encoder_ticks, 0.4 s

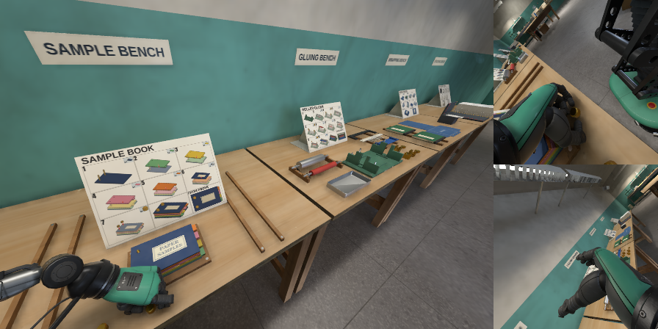R joints 45 78 66 143 81 -104 123, 202 -319 1459, 90 44 8, 41 -89 20, 96, tips 15 -12 123, 21 106 124, 4 106 125, -13 107 122, -28 104 102. L joints 93 81 -118 124 107 -39 -63, 321 202 816, 1 -1 -100, -6 100 -1, 19, tips 16 -23 106, 17 -71 107, 6 -44 74, -10 -40 66, -21 -39 60. Torso joints 260. Base. Camera 140 -9 1335, 84 -9 -53, -10 -100 1
2564,2937,2794,3680,2974,867,3446,96,15,-12,123,21,106,124,4,106,125,-13,107,122,-28,104,102,3102,2970,701,3461,3260,1601,1336,19,16,-23,106,17,-71,107,6,-44,74,-10,-40,66,-21,-39,60,260,0,0,2048

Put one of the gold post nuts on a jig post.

2563,2937,2794,3680,2973,867,3446,96,15,-12,123,21,106,124,4,106,125,-13,107,122,-28,104,102,3102,2968,702,3458,3263,1601,1335,12,17,-28,107,18,-66,108,6,-44,74,-10,-40,66,-21,-39,59,260,0,0,2048
